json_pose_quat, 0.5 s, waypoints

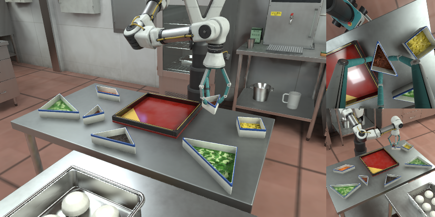R 503 -19 103, 1 0 -100, 98 18 1, 52, tips 0 -32 199, 29 16 199, -28 16 199. Base. Camera 1470 -212 531, -90 -1 -44, -1 100 -1
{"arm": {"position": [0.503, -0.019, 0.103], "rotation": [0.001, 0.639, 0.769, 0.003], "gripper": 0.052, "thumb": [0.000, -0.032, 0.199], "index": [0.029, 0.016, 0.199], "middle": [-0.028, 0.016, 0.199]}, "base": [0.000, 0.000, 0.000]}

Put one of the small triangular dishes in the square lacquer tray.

{"arm": {"position": [0.465, -0.080, 0.115], "rotation": [0.001, 0.857, 0.516, -0.001], "gripper": 0.037, "thumb": [0.000, -0.017, 0.195], "index": [0.007, 0.004, 0.194], "middle": [-0.007, 0.004, 0.194]}}
